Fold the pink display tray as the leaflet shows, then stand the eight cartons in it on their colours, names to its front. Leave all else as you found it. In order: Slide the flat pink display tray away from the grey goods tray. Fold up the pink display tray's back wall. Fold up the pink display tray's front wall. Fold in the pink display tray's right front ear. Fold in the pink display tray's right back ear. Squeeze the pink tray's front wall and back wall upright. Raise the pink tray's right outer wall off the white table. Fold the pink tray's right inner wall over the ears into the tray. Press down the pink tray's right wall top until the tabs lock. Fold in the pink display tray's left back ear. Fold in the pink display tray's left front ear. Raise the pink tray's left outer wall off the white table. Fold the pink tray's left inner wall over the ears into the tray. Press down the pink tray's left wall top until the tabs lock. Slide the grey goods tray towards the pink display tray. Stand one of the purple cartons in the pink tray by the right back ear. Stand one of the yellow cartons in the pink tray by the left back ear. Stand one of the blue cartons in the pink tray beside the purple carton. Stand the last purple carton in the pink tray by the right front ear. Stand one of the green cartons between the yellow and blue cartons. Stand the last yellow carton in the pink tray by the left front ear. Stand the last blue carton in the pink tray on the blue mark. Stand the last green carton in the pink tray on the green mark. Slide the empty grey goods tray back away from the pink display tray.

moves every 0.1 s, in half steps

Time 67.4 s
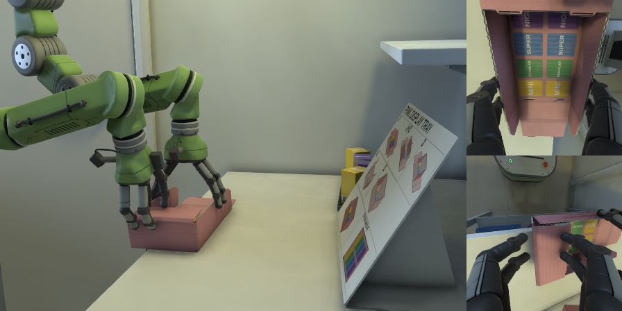C513 R458585504512595529520469593052t518466647i518534647m482535647r482466647e375538496 L474590539500600500403500524126t519576646i518424645m482425645r482576645e408533578

R502512530488500494500 Lt500497501i500505502m500504502r500496502
R498520514478502492500 Lt500497501i500503501m500503501r500497501
R498516506482502494500
R498506502492500496500
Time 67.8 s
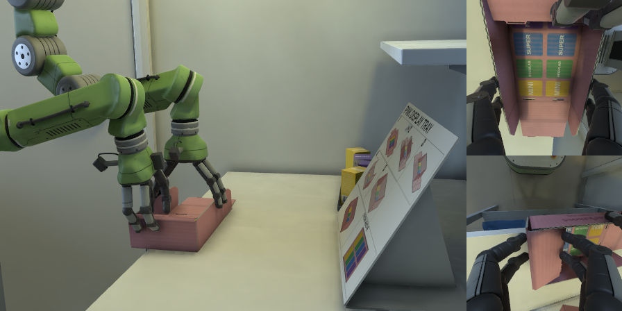C513 R458588507516597518519479596054t518466647i518536647m482534647r482466647e372540499 L474590539500600500403500524126t519576645i518423645m482423645r482577645e408533578

Ri500499500 Lt500495502i500507503m500506502r500494502
Lt500491503i500513504m500513504r500489504
Rt500501500i500499500m500499500 Lt500487504i500519506m500518506r500483506
R498504498498500500500t500505500i500495500m500494500r500505500
R498510496496502500500 Lt500492503i500511504m500511504r500489504
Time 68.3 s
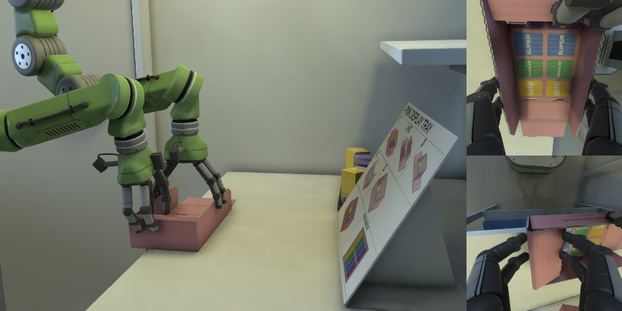C513 R458589507516597518519479596053t518467647i518536647m482533647r482466647e372540499 L474590539500600500403500524126t519575645i518425645m482425645r482576645e408533578

R498516494t500505500i500499500m500494500r500505500 Lt500495502i500508503m500507503r500493503
R498518494496500500500t500499500m500494500r500505500 Lt500496502i500505503m500505502r500496502
R496516494496500502500i500501500m500499500r500505500 Lt500497501i500504502m500503501r500497501
R496516494496500502500t500498500r500505500 Lt500498501i500503501m500502501r500498501
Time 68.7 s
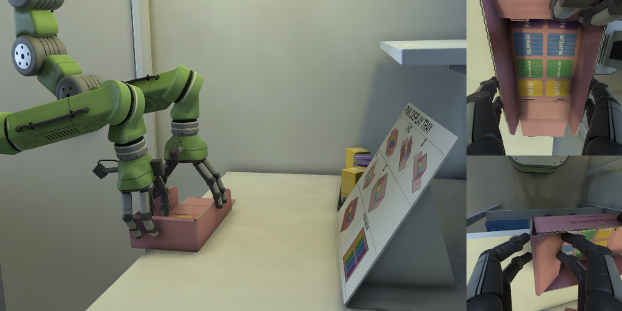C513 R458592505516598515520482596050t518469647i518535647m482528647r482472647e372541499 L474590539500600500403500524126t519577645i518423645m482424645r482577645e408533578

R496514494496500500500m500500499r500505500 Lt500496502i500506502m500504502r500496502
R498514496496502500500r500505500 Lt500493503i499510504m499509504r499491504
R498512496496502500500r500505500 Lt500489504i499515505m499515505r499485505
R496506494496500500500r500505500
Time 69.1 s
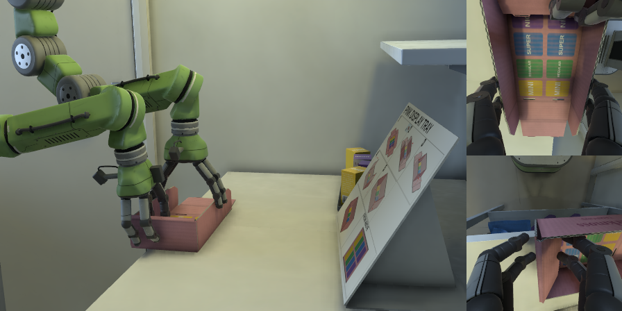C513 R458595504515598513521484596051t518469647i518536647m482529646r482477647e371541499 L474590539500600500403500524126t519576645i518424645m482423645r482577645e408533578

R496502494m500500501r500505500 Lt500491503i499513504m499513504r499488504
R496502494496500502500r500505500
R496502494m500499500r500505500 Lt500489504i499515505m499515505r499485505
R496500494496502502500m500499500r500505500 Lt500492503i499511504m499510504r499490504
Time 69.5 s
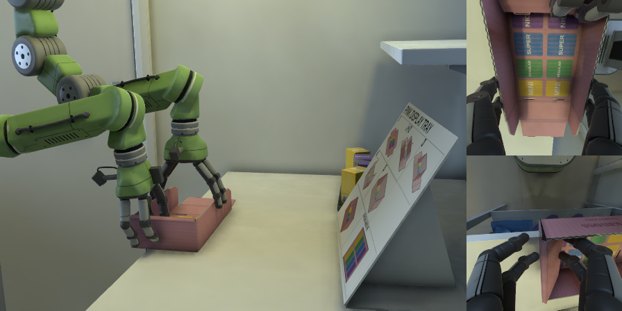C513 R457595503515598511521486597052t518469647i518536647m482532647r482484647e371541499 L474590539500600500403500524126t519576645i518424645m482424645r482576645e408533578

Rr500505500 Lt501494502i499508503m499507503r499493503
R498498498498500500500m500499500r500505500 Lt501496501i499505502m499504502r499496502
R498496498i500499500r500505500 Lt500497501i499504502m499503501r499497501
R498494498r500503500 Lt500493503i499510504m499509504r499491504
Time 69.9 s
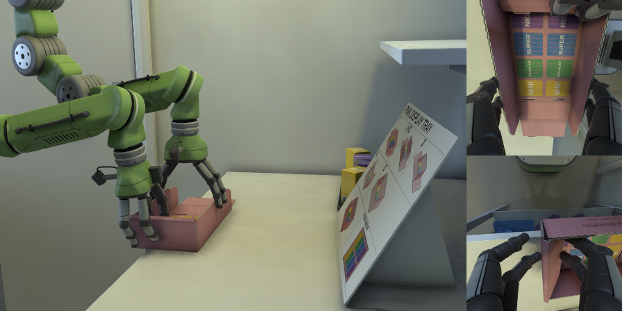C513 R457595502515598509521488597053t518469647i518537647m482534647r482488647e371541499 L474590539500600500403500524126t519577645i518423645m482423645r482578645e408533578

R498494500t500515496i500479495m500478494r500519490 Lt500490504i499514505m499513505r499487505
Rt500527490i500461487m500461485r500534478 Lt500489504i499515505m499515505r499486505
Rt500533485i500452478m500452475r500542467 Lt500490503i499513504m499513504r499487504
R500496502t500521490i500465483m500464481r500538471 Lt500492503i500511504m500510504r500489504
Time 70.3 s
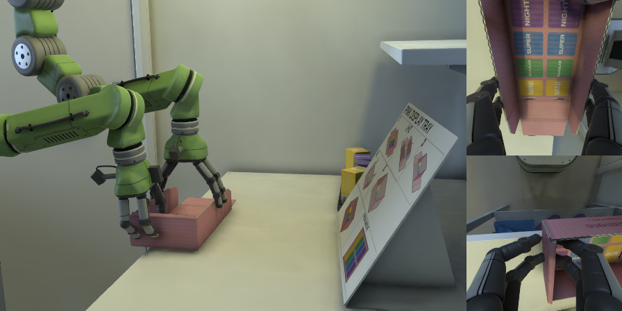C513 R457595502515599509522488597013t518488641i518517642m482516643r482495644e371541499 L474589539500600500403500524126t519576645i518424645m482424646r482577645e408533578

Rt500507497i500475487m500471484r500536473 Lt500493502i500508503m500507502r500492503
Rr500535474 Lt500495502i500505502m500504501r500495502
Lt500496502i500504502m500503501r500496502
Lt500492503i500510504m500509503r500490504
Lt500487504i500517505m500516505r500483505
R498498504 Lt500486505i500519506m500517506r500482506
R498504504 Lt500489504i500515505m500513505r500486505
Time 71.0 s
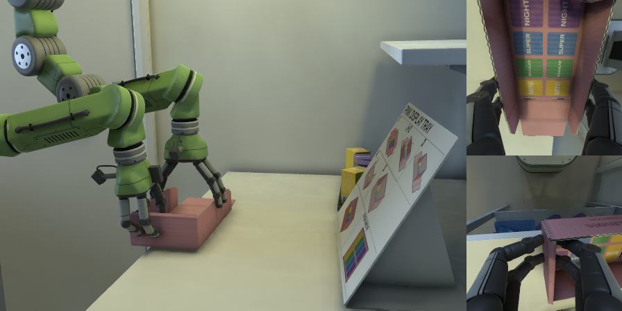C513 R457595502515599508522488597004t518494638i518514642m482514642r482495643e371541499 L474589539500600500403500523126t519576645i518424645m482425645r482576645e408533578

R498510504 Lt500492503i500511504m500509504r500490504
R500512502 Lt500494502i500507503m500506502r500494502
R500510502 Lt500496502i500505502m500504502r500496502
R498508502 Lt500494502i500508503m500507502r500494502
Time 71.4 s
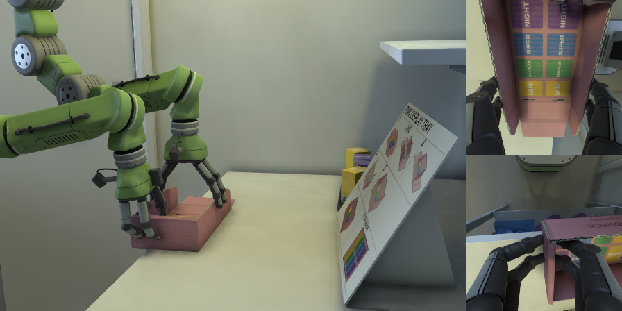C513 R457596502515598509522488597003t518494638i518514641m482514642r482495643e371541499 L473590539500600500403500523126t519576645i518423645m482423645r482577645e408533578

Lt500490504i500515505m500513505r500487505
Lt500489504i500516505m500515505r500485505
Rt500505498i500477488m500473485r500534476 Lt500487504i500518505m500516505r500483505
Rt500502499i500488495m500486494r500518490
R498510502t500499500i500499500m500499500r500501500 Lt500491503i500512504m500511504r500489504
Ri500501500m500501500r500499500 Lt500494502i500508503m500507503r500493503
R498508502t500499500i500501500m500501500r500499500 Lt500496502i500506503m500504502r500496502
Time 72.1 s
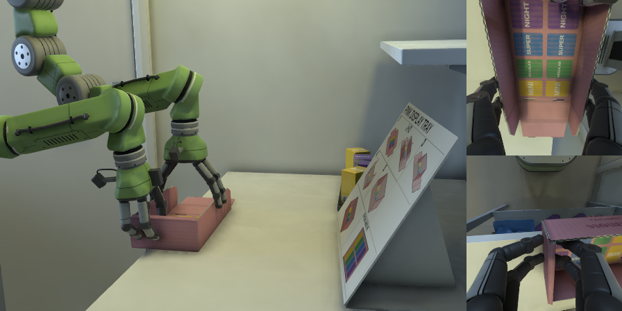C513 R457596502515598509522488597007t518493638i518516642m482516643r482494643e371541499 L473590539500600500403500523126t519576645i518424645m482424645r482577645e408533578

R498504502t500498500i500501500m500501500r500499500 Lt500497501i500505502m500503501r500497501
R498498502t500497501i500502500m500502500r500498500 Li500504502m500503501r500497501
R498494502t500484505i500512502m500512502r500483501 Lt500492503i499510504m499509504r500491504
R498490500t500475507i500523504m500522503r500469502 Lt500488504i499517505m499515505r499484505
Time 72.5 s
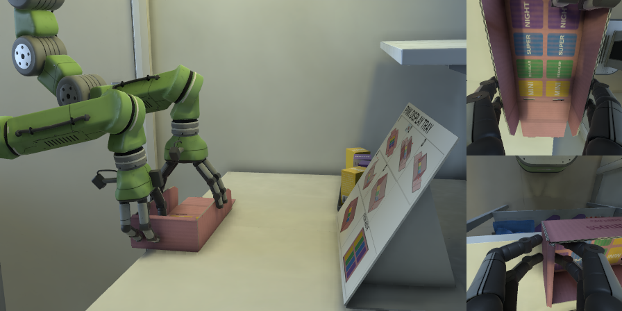C513 R457596502515599509521488597016t518488640i518520643m482520643r482489644e371541499 L474590538500600500403500524126t519576645i518423645m482423645r482577644e408533578

R502478500500500502500t500476506i500528503m500525503r500469502 Lt500487505i499519506m499517506r499482506
R508466498502498506500i500523502m500513502r500482502 Lm499517505
R514454496500498510500t500493502i500506501m500503501r500494501 Lt500489504i499516506m499515505r499486505
R518446492498500510500t500497501i500495500 Lt500493502i499511504m499510503r499491503
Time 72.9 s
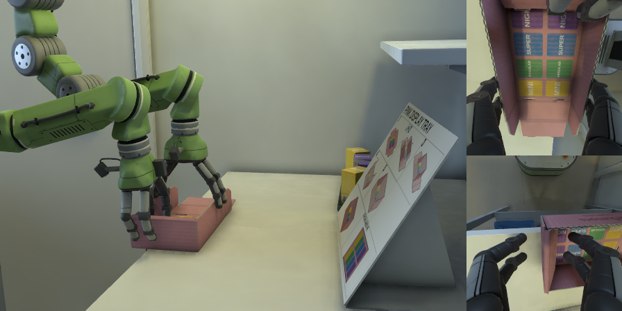C513 R459590501511599510521488597067t518464646i518547646m482540647r482461647e376539499 L474590538500600500403500524126t519576646i518424645m482424645r482576645e408533578

R518448482494500510500i500491500r500501500 Lt500495502i499508503m499506502r499495502
R517456470490500512500t500499500 Lt500493502i499510503m499508503r499492503
R513472464490500512500 Lt500489504i499515505m499513505r499487505
R509492462488500510500 Lt500487504i499518505m499516505r499484505
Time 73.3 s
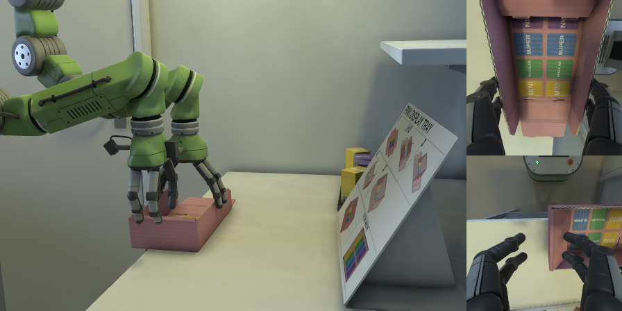C513 R462581497504600505522494597060t518462647i518539646m482539647r482462647e385533498 L474590538500600500403500524126t519576645i518424645m482424645r482577645e408533578

R504502472490500506500 Lm499517505r499483505
R502500488 Lt500490504i499516505m499514505r499486505
Lt500493503i499510504m499509504r499491504
Lt500495502i499507503m499505502r499495502
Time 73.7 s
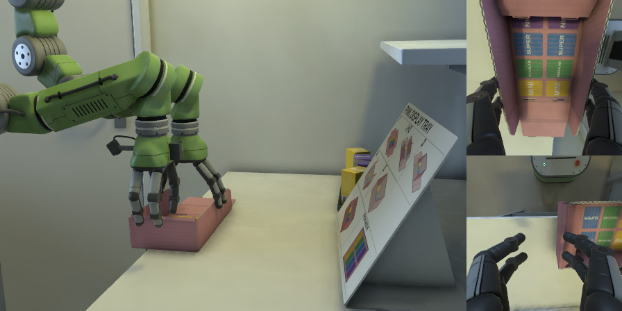C513 R463581491500600500522500598060t518462647i518538646m482538647r482462647e387532497 L474590538500600500403500524126t519576645i518425645m482424645r482576645e407533578

Lt500497501i499504502m499503501r499497501
hold
Lt500493502i499511504m499509503r499492503
Lt500489504i499516506m499514505r499486505
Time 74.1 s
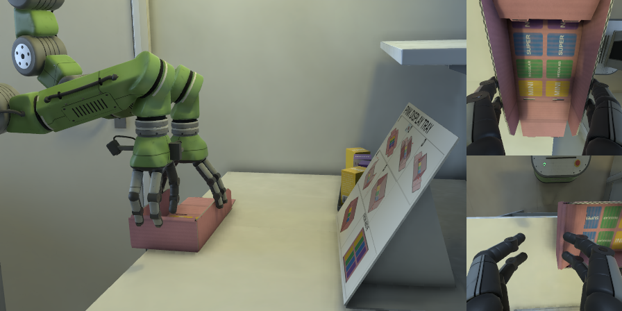C513 R463581492500600500522500598060t518462647i518538646m482538647r482462647e387532497 L474590538500600500403500524126t519576645i518423645m482424645r482577645e407533578

Lt500487504i499519506m499517506r499484506
R494502512504500496500t500505500i500495500m500495500r500505500 Li499519506r499483506
R487506534512500490500e470510505 Lt500491503i499515504m499513504r499488504e502502500
R479510550518500486500t500505500i500495500m500495500r500505500 Lm499513504r499487504
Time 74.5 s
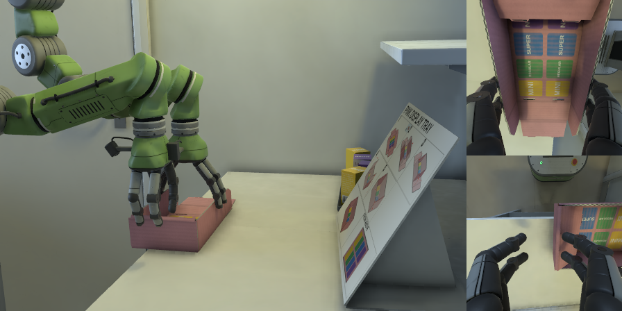C513 R462582495503600504522496598054t518466647i518535646m482535647r482465647e384533498 L474590538500600500403500524126t519575645i518424645m482424645r482576645e407533578

R477514558520500482500t500505500i500495500m500495500r500505500 Lt500490503m499513504
R479524548518500484500t500504499i500494499m500493499r500506499 Lt500493503i499510504m499508504r499491504
R484536528514500486500t500515496i500479495m500479494r500521495 Lt500495502i499507503m499505502r499495502
R490532512508500490500t500503499i500496499m500495499r500504499 Lt500497502i499505503m499504502r499497502
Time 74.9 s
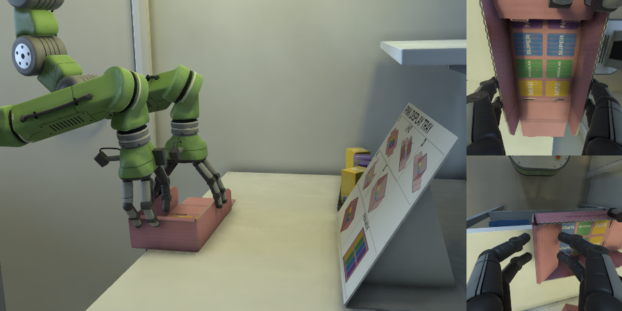C513 R459587505515598516520481596038t518473646i518527645m482526646r482473646e373539499 L474590539500600500403500524126t519576645i518424645m482423645r482576645e408533578

R496516504504500496500t500497501i500503501m500504501r500497501 Lt501498501i499504502m499503501r499498501
Rt500493502m500510503r500492502 Lt501496502i499506503m499505502r499496502
Rr500494502 Lt501492503i499511504m499509504r499491504
Rr500498501 Lm499509503r499491503
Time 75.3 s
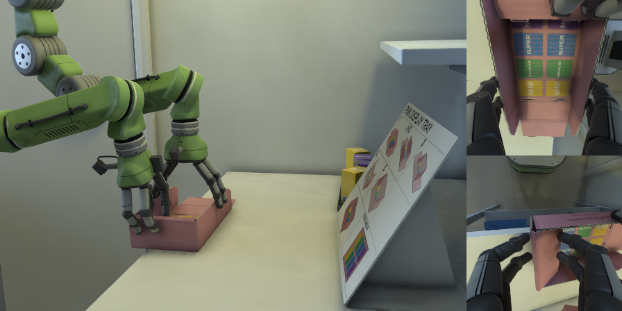C513 R458589505516597518520479596043t518470646i518529646m482529647r482469647e372540499 L474589539500600500403500524126t519576645i518424645m482424645r482577645e408533578

Li500510503m499508503r499491503
Rr500501499 Lt500494502i500508503m499507502r499493503
R498498498 Lt500492502i500510503m499509503r499491503
Lt500489504i500516505m499514505r499486505
Lt500488504i500517505m500515505r500484505
Lt500492503i500512504m500511504r500489504
Lt500494502i500508503m500507503r500493503
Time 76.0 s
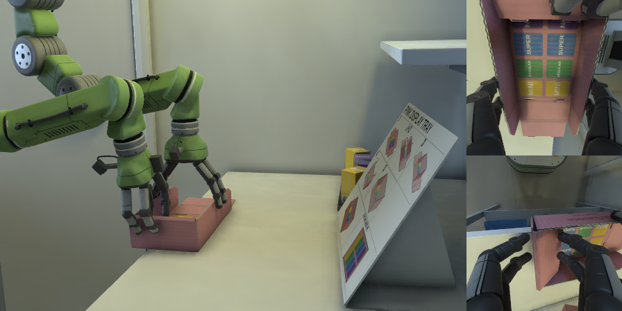C513 R458589505516597518520479596044t518470647i518529646m482530647r482470646e372540499 L474590539500600500403500524126t519576645i518424645m482424645r482576645e408533578

R498500500t500503500i500498500m500497500r500502500 Lt500497501i500505502m500503501r500497501
R498506498498500500500t500505500i500496500m500495500r500504500 Lt500498501i500503502m500502501r500498501
R498512496496500500500m500495500 Li500502501m500501501r500499501
R498514496496500500500t500505500i500499500m500495500r500504500 Lt500494502i500508503m500507503r500493503
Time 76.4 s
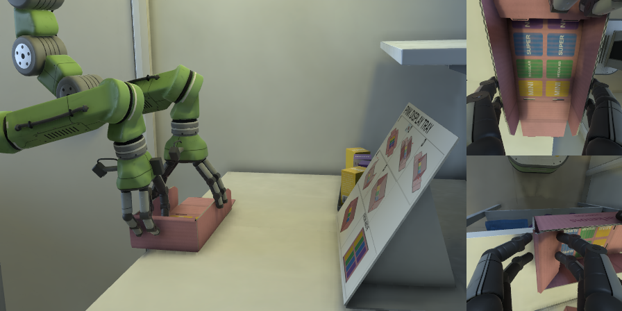C513 R458591504516597516520481596037t518474646i518527646m482525647r482473646e372540499 L474590539500600500403500524126t519577645i518423645m482422645r482578645e408533578

R496516496496500500500t500505500i500501500m500495500r500504500 Lt500489504i500515505m500514505r500486505
R496516494496500502500t500505500m500495500r500504500 Li500516505m500515505r500485505
R496516494496500502500t500505500m500500499r500504500 Li500515505r500487504
R496514494496500500500t500505500m500501500r500504500 Lt500489504i500517506m500516505r500485505
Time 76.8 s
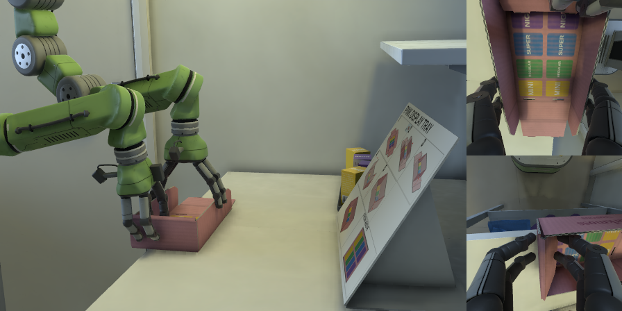C513 R458594503515598513520484597032t518480646i518528646m482524646r482478646e372540499 L474590539500600500403500524126t519576646i518424645m482424645r482576645e408533578

R496510496496500500500t500505500r500504500 Lt500488504i500518506m500517505r500484505
R496506496496502502500t500505500r500504500
R496502494496502502500t500505500m500499500r500504500 Lm500515505r500485505
R496502494496500502500t500505500m500499500r500504500 Lt499491503i500514505m500512504r500488504
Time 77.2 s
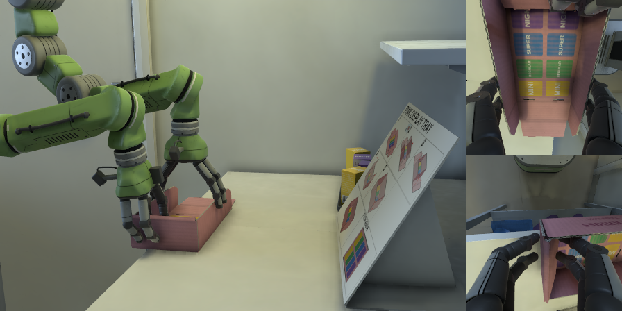C513 R458595502515598511521486597027t518487646i518530646m482527647r482482646e371541499 L474589539500600500403500524126t519575646i518424645m482424645r482576645e408533578

R496502496496500500500t500505500i500500501r500504500 Lt499493502i500510503m500508503r500492503
R498498498t500505500i500499500m500499499r500504500 Lt500495502i500507503m500505502r500495502
R498496498t500505500i500499500r500504500 Lt500491503i500513504m500511504r500490504
R498496498t499500500i500499500r500504501 Lr500489504
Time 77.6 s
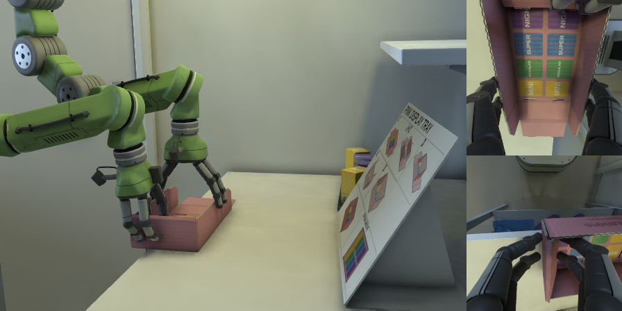C513 R457595502515598510521487597024t518491647i518531647m482529647r482486646e371541499 L474590538500600500403500524126t519576645i518424645m482424645r482577645e408533578

R498494500t500499500m500499500r500504501 Lm500512504r500488504
Rm500499500r500505500 Lt500488504i500516505m500515505r500485505
R498496500r500506500 Lt500492503i500511504m500510504r500490504
Rm500499500r500506500 Lt500494503i500509504m500507503r500493503
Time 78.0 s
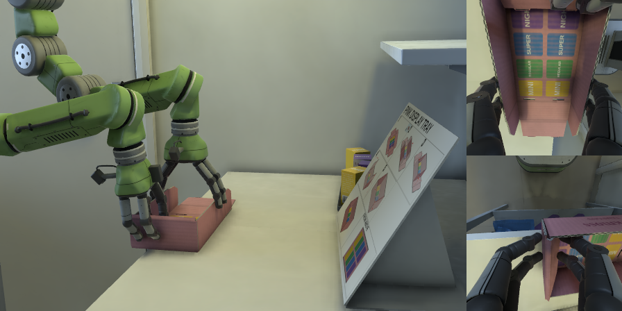C513 R457594502515598510521487597026t518490647i518532647m482529647r482491647e371540499 L474590538500600500403500524126t519576645i518424645m482424645r482577645e408533578

Rt500507497i500490498m500491498r500509496 Lt500496502i500506503m500505502r500495502
R498502502t500519490i500471490m500472490r500525485 Lt500494502i500508503m500507502r500494502
R498508502t500528482i500456479m500457479r500538471 Lt500491503i500513505m500511504r500489504
R500508502500500500500t500527481i500459478m500459477r500539468 Li500513504r500490504
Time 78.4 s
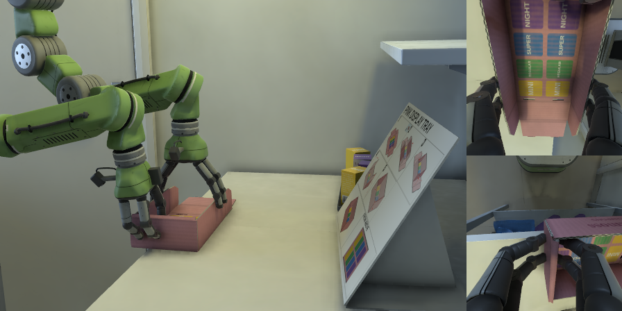C513 R457595501515598509521488597005t518498643i518519644m482518644r482498644e371541499 L474590539500600500403500524126t519576645i518423645m482424645r482577645e408533578

R500506504t500523484i500467482m500465480r500535472 Lt500489504i500517505m500515505r500486505
Rt500522486i500468483m500466481r500534474 Lt500488504i500519505m500517505r500484505
Rt500521486r500533475 Lt500487504
Lt500490504i500515505m500514505r500487505
Lt500493502i500510504m500509503r500492503
Lt500496502i500507503m500506502r500495502
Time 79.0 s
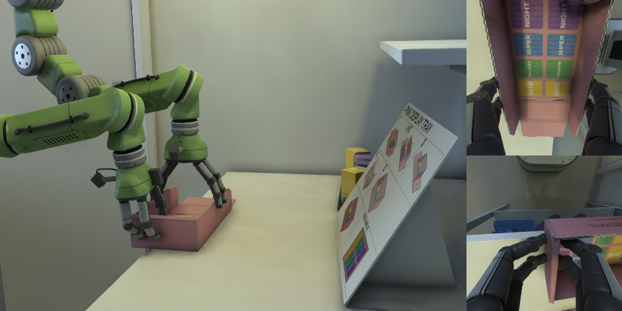C513 R457596501515598509521488597003t518499642i518518644m482518644r482499643e371541499 L474590539500600500403500524126t518576645i518424645m482424645r482576645e408533578

Lt500498501i500503501m500502501r500498501
Lt501500500i500501500m500500501r500499500
Lt500500499i500499500m500499500r500501499
Lt500501499m500499500r500501499
Lt500502499i500499500m500499500r500502499
Lt500506497i500495498m500495497r500506497
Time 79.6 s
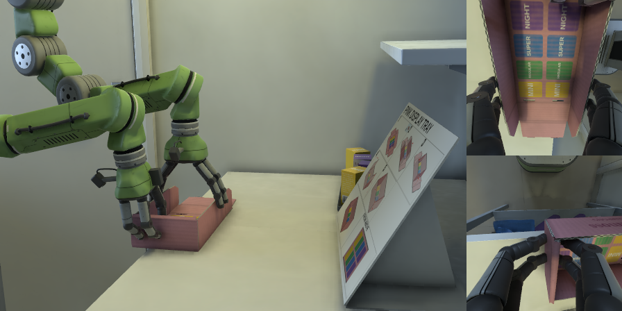C513 R457596501515598509521488597002t518500642i518518644m482518644r482499642e371541499 L474590539500600500403500524126t518578644i518421644m482421644r482578644e408533578

Ri500467482m500465480r500532476 Lt500510493i500488492m500490492r500512492
Lt500514490i500484489m500486490r500517489
Li500489492m500489492r500512492
Lt500506496r500506496
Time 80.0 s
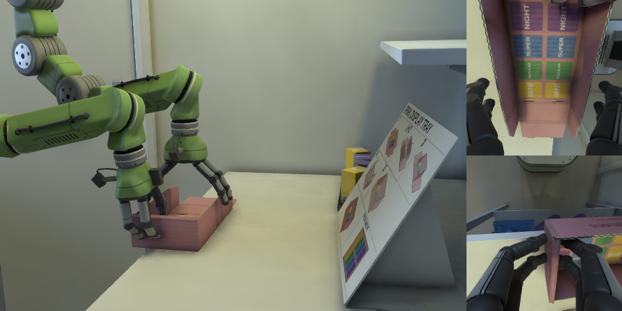C513 R457596501515598509521488597002t518500642i518518644m482518644r482499642e371541499 L474590538500600500403500524126t519592635i518408635m482409636r482593635e408533578

Li500499499r500500499
hold
Lr500499500
hold
hold
Rt500520487r500531477
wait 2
L498478500t500493505i500505503m500506504r500494505
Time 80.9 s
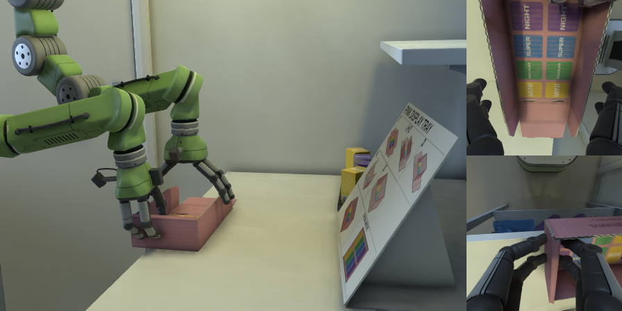C513 R457596501515598509521488597002t518500642i518518644m482518644r482499643e371541499 L474590538500600500403500524126t519593634i518407634m482407634r482592634e408533578

L500456500500498500500t500487509i500510507m500511508r500489508
L502446500500490500500t500487509i500511508m500511508r500488509
L502452500500480500500t500488507i500512508m500512508r500487508
L506468498500466500500t500490505i500513507m500513507r500487506
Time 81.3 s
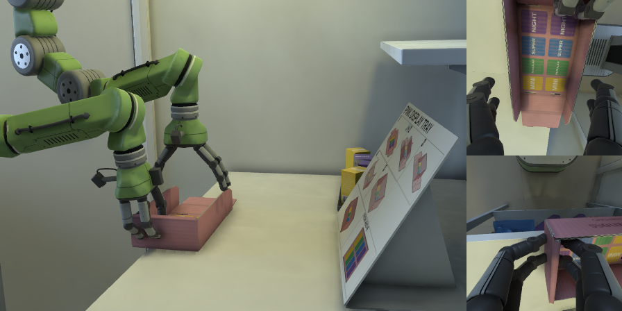C513 R457596501515598509521488597002t518500642i518518644m482518644r482499643e371541499 L474580538500600500401500516126t519580643i518417642m482417642r482581643e408530578

L508486498500454500500t500492503i500514505m500514505r500487504
L510494496500450500500t500494502i500512503m500513503r500489502
Rm500465479r500531479 L510496496500450500500t500496501i500510501m500510501r500489501
L510494496500452500500t500496500i500511500m500511500r500488500
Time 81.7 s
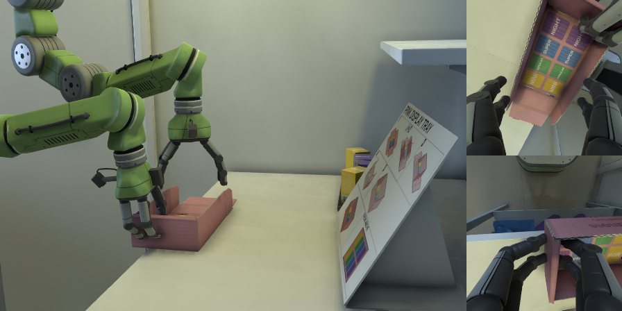C513 R457596501515598509521488597002t518500642i518518644m482518644r482499643e371541499 L476578537500600500402500480122t519570647i518432647m482434647r482566647e411526577

L508494498498452500500t500495500i500512500m500510500r500490500
L508494498498450498500t500491500i500505500m500504500r500496500
L508496496500450500500t500490500i500504500m500504500r500498500
L510496494500450500500t500495500m500501500r500499500
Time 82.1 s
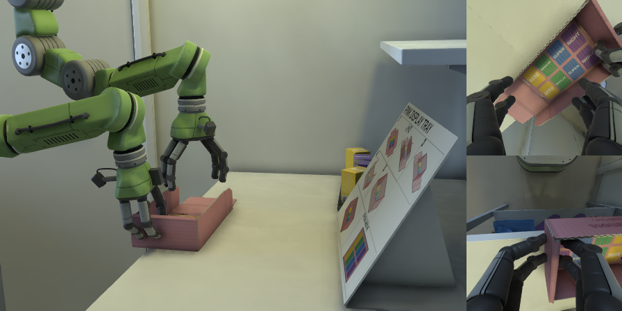C513 R457596501515598509521488597002t518500642i518518644m482518644r482499643e371541499 L478577536500600500416500446103t518561647i518442647m482441647r482558647e412523576

L510496492500450500500t500495502i500517501m500516501r500484501
L508498486500450502500t500501500i500501500m500501500r500499500
L506498478500452504500t500498500i500501500m500500499r500500499
L503500470498454506500t500498498i500493499m500494499r500507499
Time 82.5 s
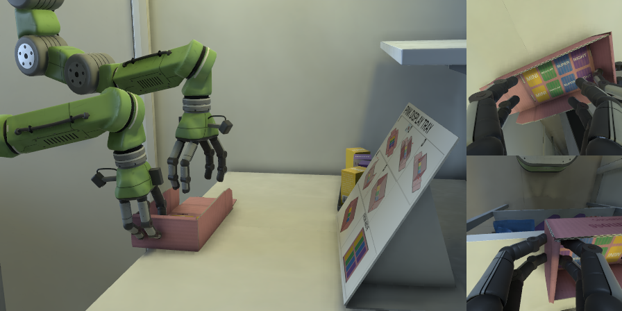C513 R457596501515598509521488597002t518500642i518518644m482518644r482499643e371541499 L480577533498600500441499419095t518558648i518448647m482447647r482552647e416520573

L503502466498456506500
L503502466498458506500
L501504464498462506500
Ri500467481m500464478 L495506462498472504500e516494480
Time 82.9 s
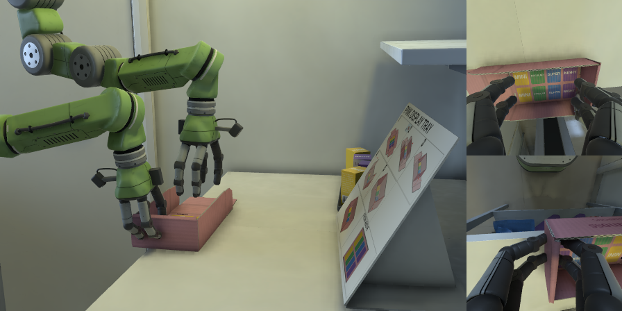C513 R457596501515598509521488597002t518500642i518518644m482518644r482499643e371541499 L481577526494600498466496406095t518556646i518444646m482444647r482556647e420515569

L491508462498484502500e510500480
L487508462500492502500e506498480
L487508460
L489514468
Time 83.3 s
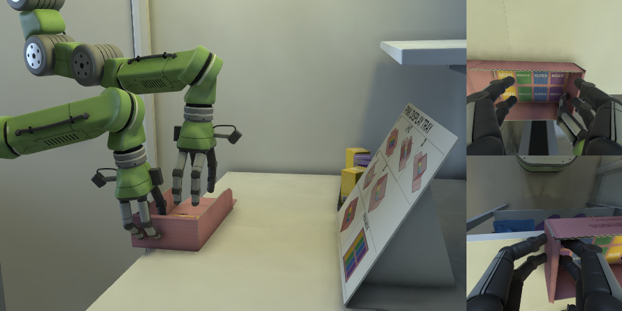C513 R457596501515598509521488597002t518500642i518518643m482518644r482499643e371542499 L479580517492600497478495403096t518556646i518444646m482444647r482556647e422515564

L490518478
L494512490
hold
hold
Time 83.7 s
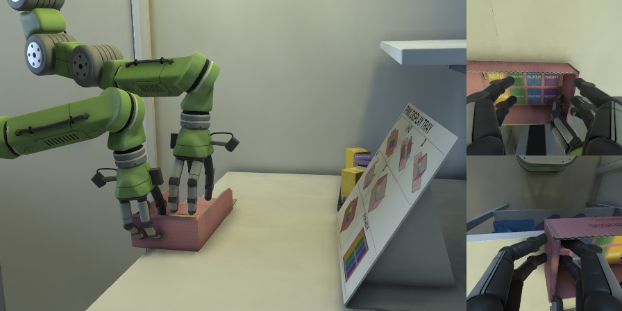C513 R457596501515598509521488597002t518500642i518518643m482518644r482499643e371542499 L478582513492600497477495403096t518556646i518444646m482444647r482556647e422515562

hold
L496504502502500494500
L494510500504500490500
Rt500519488m500464477r500530479 L494516500504500492500
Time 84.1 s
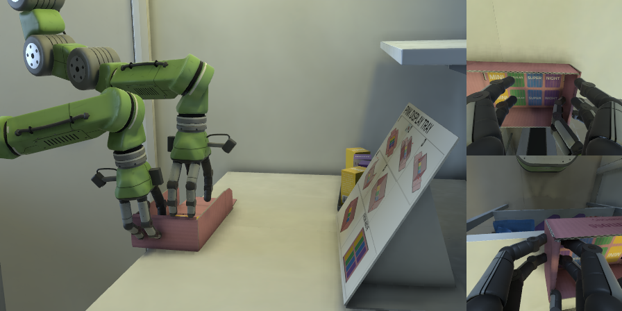C513 R457596501515598509521488597002t518500642i518518643m482518644r482499643e371542499 L478584513496600499477498403095t518556646i518444646m482444647r482556647e420517563

L498518500
L498522504
L498528504
L496532504t500500501
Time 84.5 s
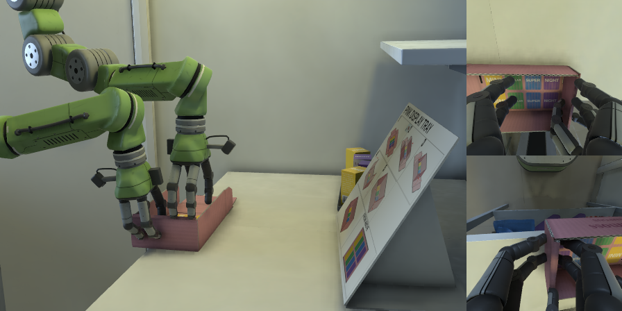C513 R457596502515598509521488597002t518499642i518518643m482517643r482499643e371542499 L478585513498600496477496403097t518557646i518444646m482444647r482557646e419518563

L496534506
Lr500497501
L496522510r500494502
Lt500492502r500491502
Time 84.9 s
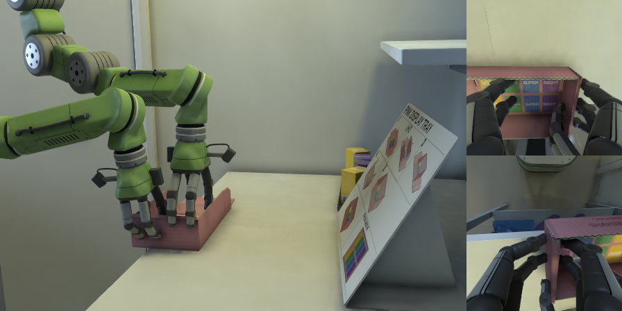C513 R457596502515598509521488597002t518499642i518518643m482518644r482500643e371542499 L478589512497600497477497403102t518562646i518444646m482444647r482562646e420519563

Rm500463477r500529480 Lt501491502r500490502
L498502508t500489502i500510501m500508501r500487502
L496494498502502500500t500477500i500529499m500527499r500470501
L496484488500502500500t500465498i500548493m500545493r500451496
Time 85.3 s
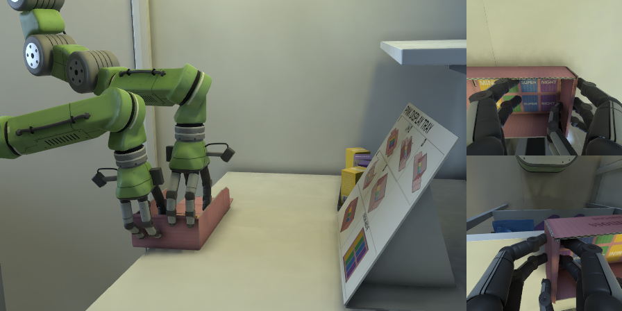C513 R458596502515598509520488597002t518499642i518518644m482518644r482500643e371542499 L477588512497600497477497403088t519556647i518452647m482452647r482557647e419519562

L496472488t500461494i500549488m500548487r500444489
Ri500466480m500462476r500527482 L500462496500502500500t500469494i500531491m500532490r500451488
Rt500521485m500462480r500530475 L502466504500502500500t500466488i500522491m500524489r500450478
L502474508t500471489i500522489m500518492r500455478
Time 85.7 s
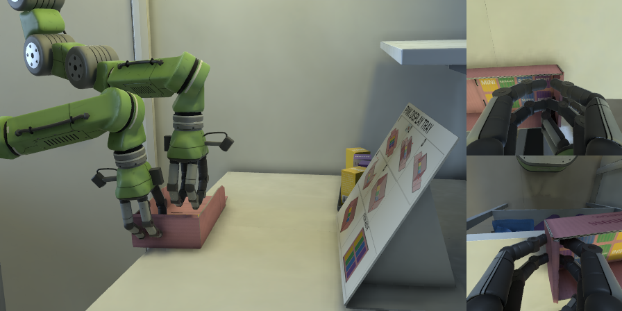C513 R458596502515598509520488597002t518500642i518518644m482520644r482502643e371542499 L477582509497600497478497403004t519516641i518496637m482498636r482510640e420516561

Rm500463480r500531472 Lt500510505i500478509m500475510r500517506
Lt500522508i500470510m500470510r500524507
Lt500527507i500465509m500466509r500529507
R498502500 Lr500520503
